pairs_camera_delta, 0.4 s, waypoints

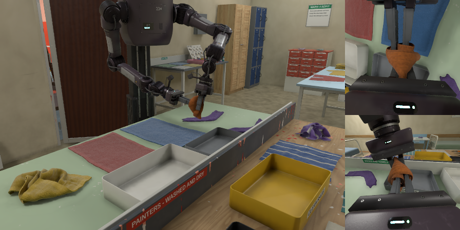R 93 -63 1349, 84 38 -39, -49 21 -85, 11. L 136 -37 1337, -22 96 17, 49 -4 87, 14. Base. Camera 562, 0 -95 -31

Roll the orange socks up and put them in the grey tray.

R: position x=-20 y=-9 z=+8 grip=+1 | L: position x=+0 y=+0 z=+0 grip=-4
